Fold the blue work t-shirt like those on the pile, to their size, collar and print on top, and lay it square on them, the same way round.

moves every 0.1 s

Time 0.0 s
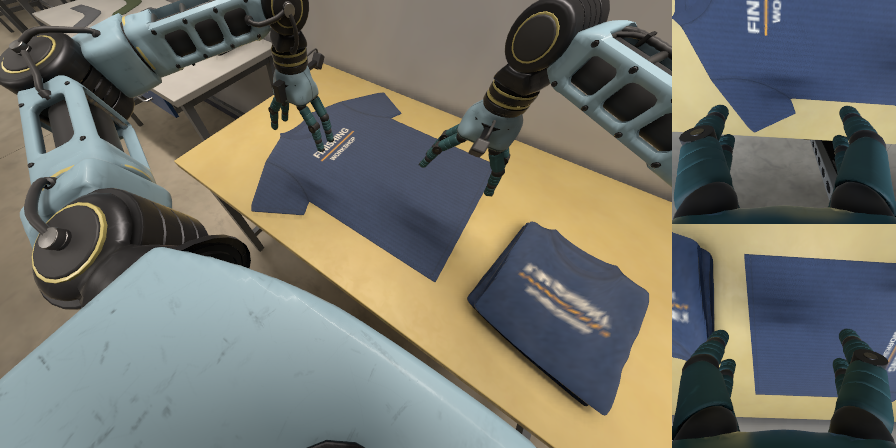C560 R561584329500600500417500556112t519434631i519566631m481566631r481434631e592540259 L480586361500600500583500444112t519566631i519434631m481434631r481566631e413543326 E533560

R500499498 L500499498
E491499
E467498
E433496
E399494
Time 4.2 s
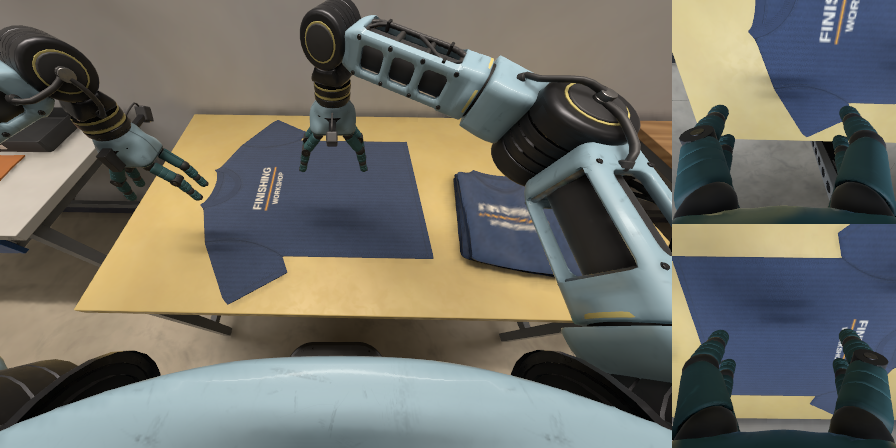C557 R499585347500600500400500501112t519434631i519566631m481566631r481434631e563541306 L413587328500600500600500500112t519566631i519434631m481434631r481566631e377544262 E500557

B501543495
B501534496
B501523497
B500512498
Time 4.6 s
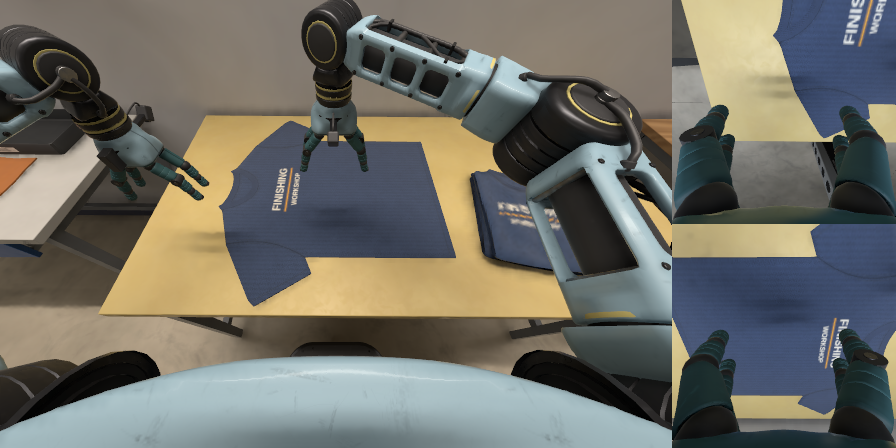C557 R499585347500600500400500501112t519434631i519566631m481566631r481434631e564541306 L414587328500600500600500500112t519566631i519434631m481434631r481566631e378544262 E500557

hold
hold
hold
hold
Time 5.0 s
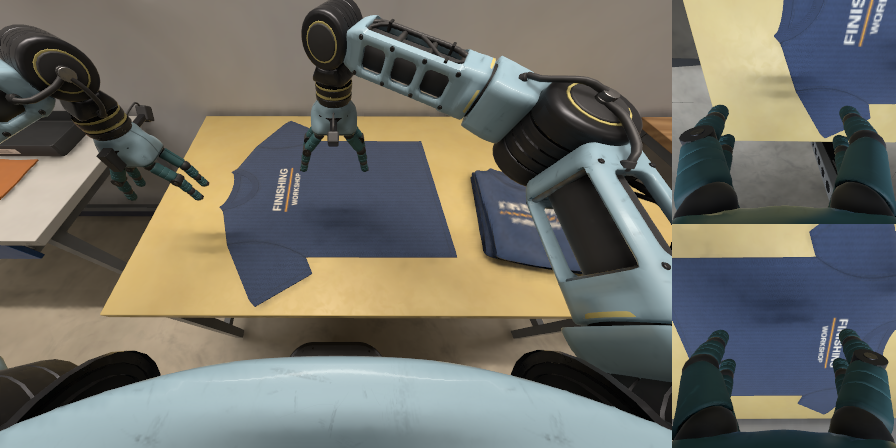C557 R498585347500600500400500501112t519434631i519566631m481566631r481434631e562541306 L413587328500600500600500500112t519566631i519434631m481434631r481566631e376544262 E500557

hold
hold
hold
hold
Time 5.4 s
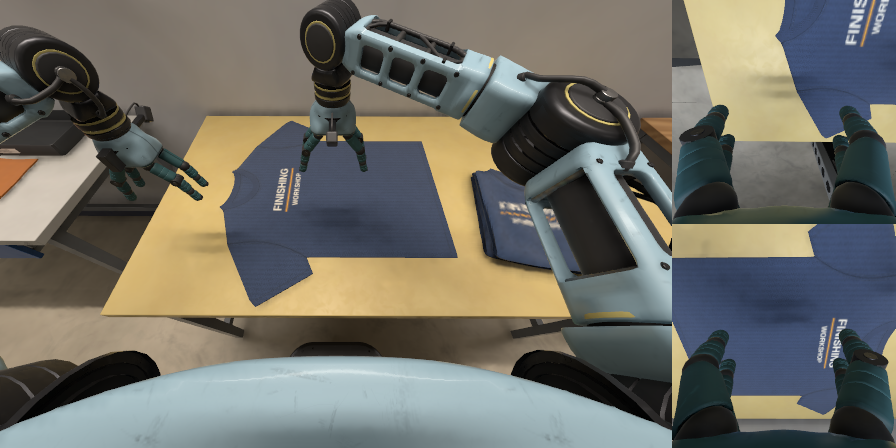C557 R498585347500600500400500501112t519434631i519566631m481566631r481434631e563541306 L413587328500600500600500500112t519566631i519434631m481434631r481566631e377544262 E500557

hold
hold
R502500499t500501500i500499500m500499500r500501500 Lt500499500i500501500m500501500r500499500
R507500498500498500500t500503501i500495502m500495502r500505502 L502500500500498500500t500497501i500505502m500505502r500495502
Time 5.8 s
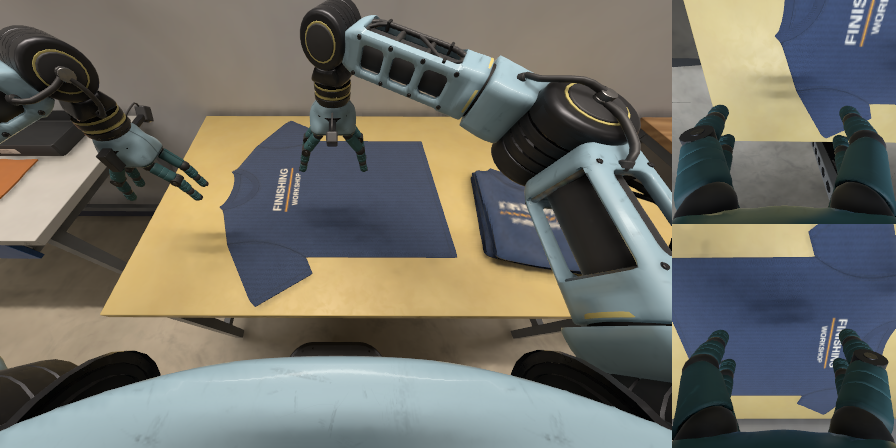C557 R498585347500600500400500501112t519434631i519566631m481566631r481434631e562541306 L413587328500600500600500500112t519566631i519434631m481434631r481566631e377544262 E500557

R514501498500495500500t500511503i500483504m500483504r500517504 L504501501500495500500t500489504i500517505m500517505r500483505
R520502498500492500500t500504501i500493502m500493502r500507502 L505502502500492500500t500495501i500507502m500507502r500493502
R525503498500491500500t500513503i500479504m500479504r500521504 L506503503500490500500t500487503i500521504m500521504r500479504
R528504497500489500500t500498499i500504499m500504499r500496499 L506504504500489500500t500502498i500496497m500496497r500504497
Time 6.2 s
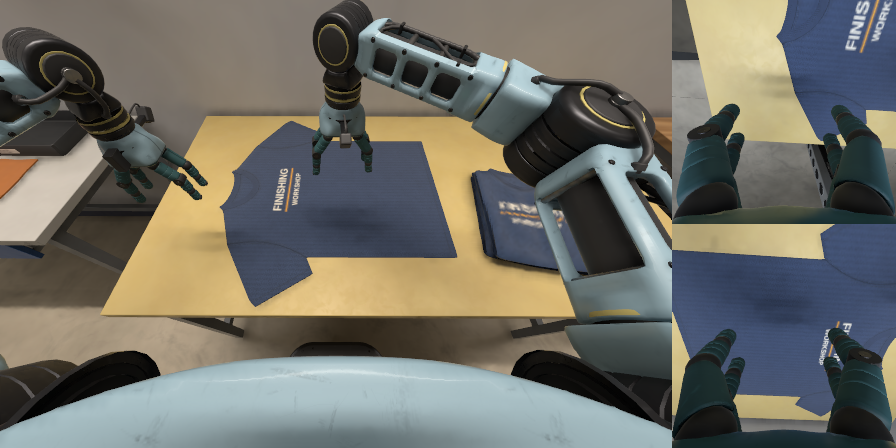C557 R504586346500600500400500494095t519443633i519554635m481554635r481446635e568542305 L414588329500600500600500507095t519557634i519446635m481446635r481554635e377544263 E500557

R530505497500488500500t500508501i500488501m500488501r500512501 L507505505500488500500t500502497
R533507497500487500500t500496497i500510496m500510496r500490496 L507506505500487500500t500504497i500491496m500491496r500509496
R535508497500486500500i500507496m500507496r500493496 L507507505500486500500t500499499i500498498m500498498r500502498
R538509497500485500500t500498497i500508496m500508496r500492496 L507508505501485501500t500497500i500502499m500502499r500498499
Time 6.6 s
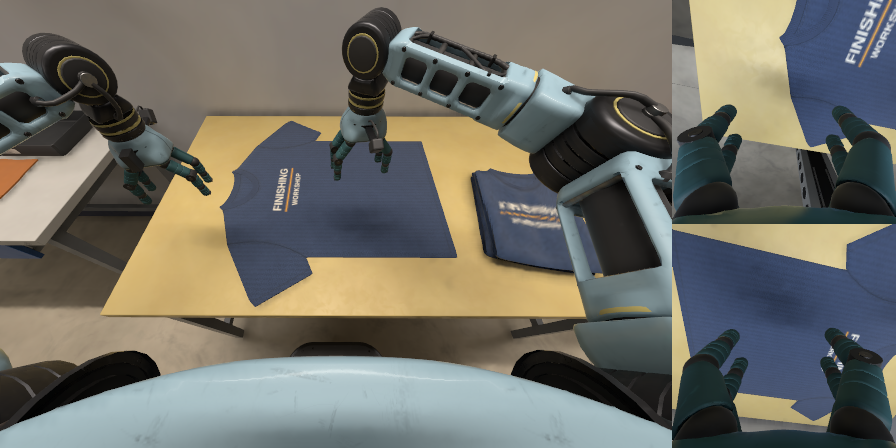C557 R514588346500600500402500479095t519444632i519554633m481554633r481446633e577544303 L416590331501600499598500521100t519558631i519442632m481442632r481558632e378544265 E500557

R540510497499484500500t500502499i500502498m500502498r500498498e532505489 L508509506501484501500t500495500i500503499m500503499r500497499
R542512496499483500500t500504500i500498499m500498499r500502499e533505487 L509511506501483500500i500503500m500503500r500497500
R543514496499482499500t500505500i500496500m500496500r500504500 L509513507500482500500t500497501i500506501m500506501r500494501
R544516496500481499500i500496500m500496500r500504500 L509514507500482500500t500485501i500524501m500524501r500476501
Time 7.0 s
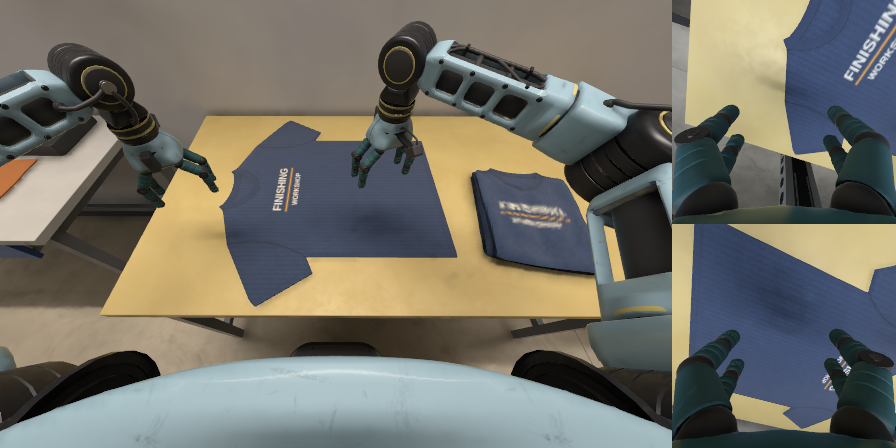C557 R527592345499600500408499461092t519447631i519555631m481555631r481445631e588546299 L418593334500600500592500540091t519553631i519446632m481446632r481554632e379544268 E500557

R545517496500480499500t500505500i500496500m500496500r500504500 L509516507500481500500t500496500i500504500m500504500r500496500
R545518497500480500500i500496500m500496500r500504500 L509517507501480500500i500500499m500500499r500500499
R544520496500480500500t500504500i500496500m500496500r500504500 L509519507501479500500t500496499i500506499m500506499r500494499
R544521496500480500500t500503500i500495500m500495500r500505500 L508520506501479500500t500486499i500522498m500522498r500478498
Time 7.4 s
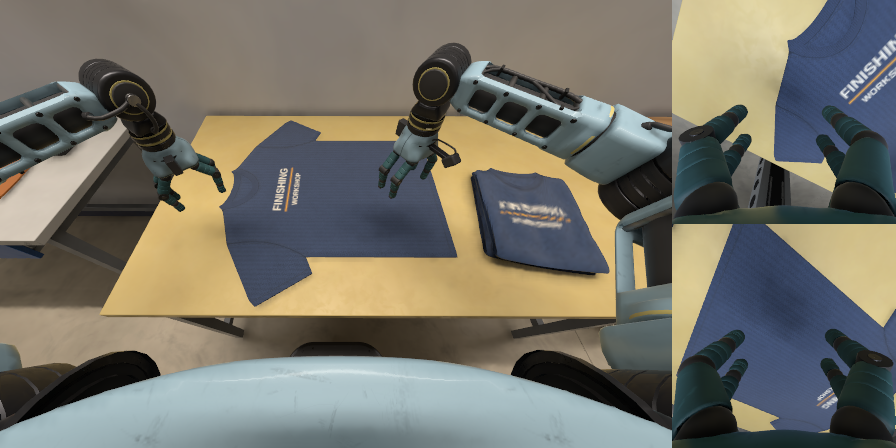C557 R541598344499600500419500441083t519452631i519550631m481550631r481450631e599549293 L421599336500600500581500559076t519547632i519455632m481455632r481545632e380545271 E500557

R543522496500479499500t500504500m500495500 L508521506500479500500t500497500i500504500m500504500r500496500e507501512
R541523497500479499500i500495500m500495500r500505500 L508522506500479500500i500494499m500494499r500506499
R539524497500479499500t500504500i500494500m500494500r500506500 L507522507500479500500t500504500i500491500m500491500r500509500
R536525497500479500500t500515499i500477499m500477499r500523499 L507523506501479500500
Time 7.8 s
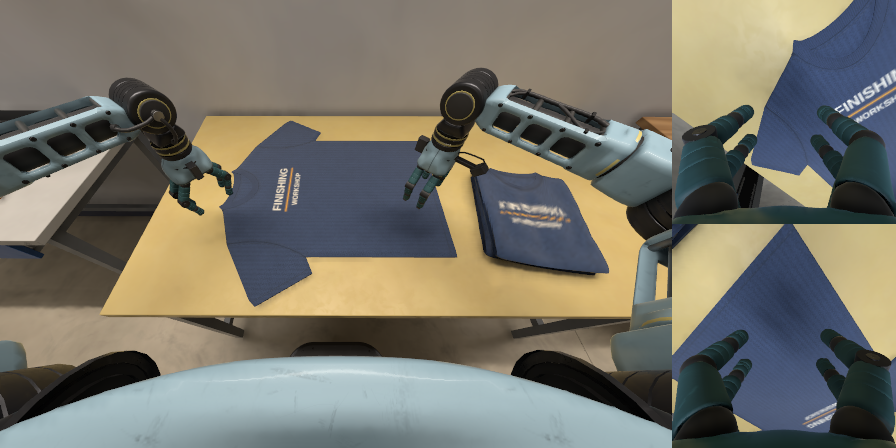C557 R555606343500600500436500423073t519456631i519545631m481545631r481455631e607552286 L424607339500600499564500577067t519543632i519459631m481459631r481541631e382546275 E500557

R534525497500479500500t500505500i500495500m500495500r500505500e514504485 L506523505501479500500t500497500i500501500m500501500r500499500
R531525497500479500500t500505500i500494500m500494500r500506500 L506524504501480500500t500493500i500513499m500513499r500487499
R529525497500480499500t500498501i500503500m500504500r500497500 L506523504501480500500t500496500i500504500m500504500r500496500
R526524497500481499500 L505524503500481500500t500493499i500510499m500510499r500490499
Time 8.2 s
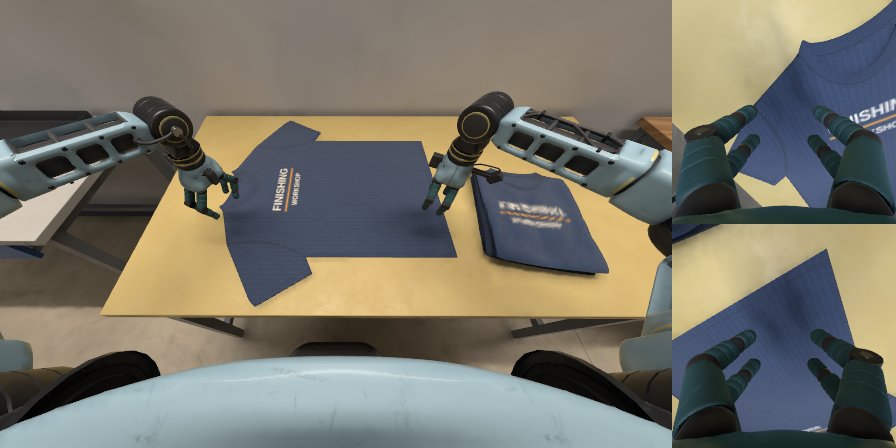C557 R566614343500600500456500410056t519463631i519536631m481535631r481464631e611554281 L426615341500600500544500590056t519537631i519466631m481466631r481535631e384548277 E500557

R522524498500481500500t500501500i500499500m500499500r500501500 L504523503500481500500t500489498i500514497m500514497r500486497
R519523498500482500500t500506499i500492499m500492499r500508499 L503523502500482500500t500499500i500499500m500499500r500501500
R516522498500483500500t500503500i500498500m500498500r500502500 L503521502501483500500t500501501i500496501m500496501r500504501
R514521498501484500500t500508499i500487498m500487498r500513498 L502520502501484500500t500504501i500493501m500493501r500507501
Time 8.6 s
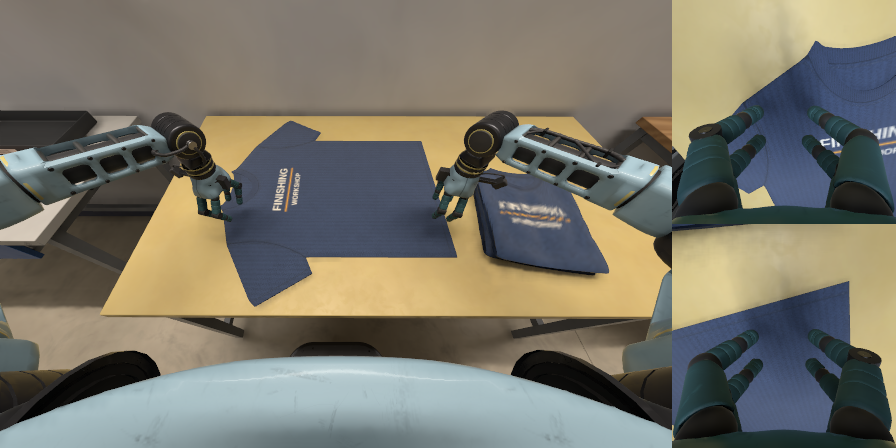C557 R572622342500600499476499403049t519467631i519532631m481532631r481468631e613556278 L427623342500600499524501597048t519533631i519469631m481469631r481531631e385551280 E500557

R511519498501485500500t500499500i500502500m500502500r500498500 L502519501501485500500
R508518498501486500500 L502518500500486500500
R506516499500487499500 L501516500500487500500
R505515499500489500500 L501514500500489500500
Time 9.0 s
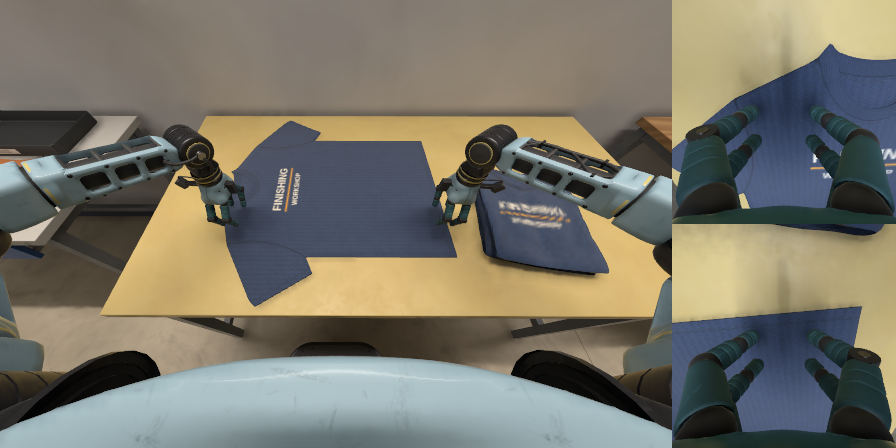C557 R576629342500600500493500400050t519466631i519533631m481533631r481467631e614558277 L427629343500600500507500600052t519534631i519466631m481466631r481534631e387553281 E500557

R503514499500493500500 L500513500501493500500
R502512499500496500500 L500512499501496500500
R501510499 L500510499
L500507499
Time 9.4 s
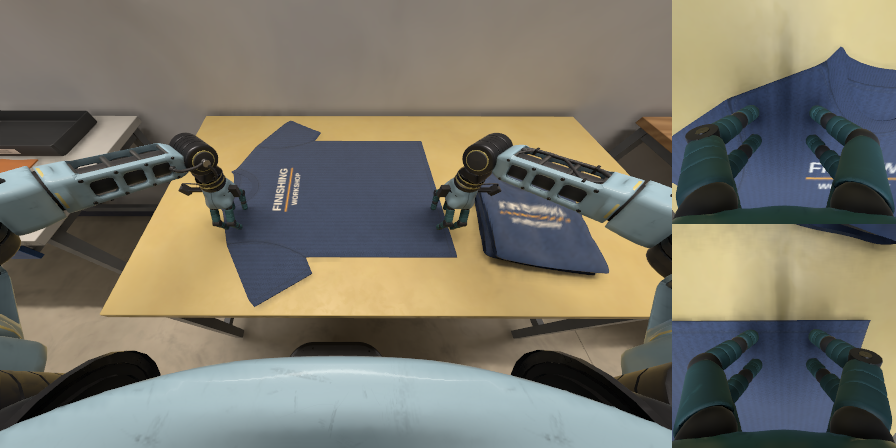C557 R577633342500600500499500400052t519466631i519534631m481534631r481466631e613559277 L427633343500600500501500600052t519534631i519466631m481466631r481534631e387555282 E500557

R500503499
hold
hold
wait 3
R500499498 L500499498
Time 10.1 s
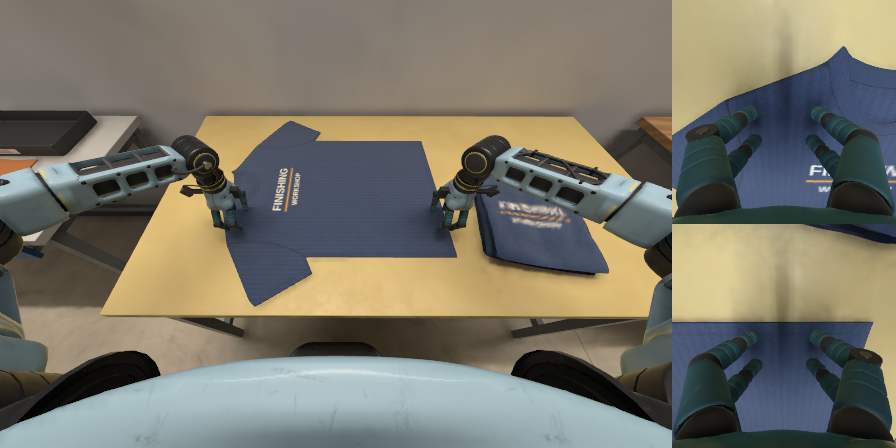C557 R577634342500600500499500400052t519466631i519534631m481534631r481466631e613560277 L427634343500600500501500600052t519534631i519466631m481466631r481534631e387555282 E500557

R500498498
hold
hold
L500499499
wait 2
